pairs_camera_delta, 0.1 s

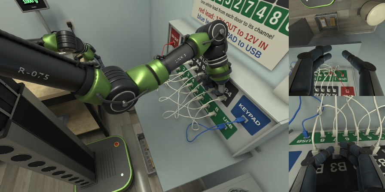R 286 -29 585, 22 50 84, -39 -74 55, 11, tips 0 -14 145, 12 14 147, -12 13 147. L -246 -162 796, 42 56 72, -10 -76 64, 24, tips 0 21 146, 12 -20 146, -12 -20 146. Base. Camera 657, -5 -64 -76

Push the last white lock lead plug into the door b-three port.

R: position x=+6 y=-2 z=+1 rotation rx=+0.1 ry=+0.1 rz=-0.1 grip=-11 thumb thumb_x=+0 thumb_y=+13 thumb_z=-5 index index_x=+0 index_y=-11 index_z=-4 middle middle_x=+0 middle_y=-13 middle_z=-5 | L: position x=+0 y=+0 z=+0 grip=-1 thumb thumb_x=+0 thumb_y=+0 thumb_z=+0 index index_x=+0 index_y=+0 index_z=+0 middle middle_x=+0 middle_y=+0 middle_z=+0 | base forward=+0 left=+0 turn_left=+0.0
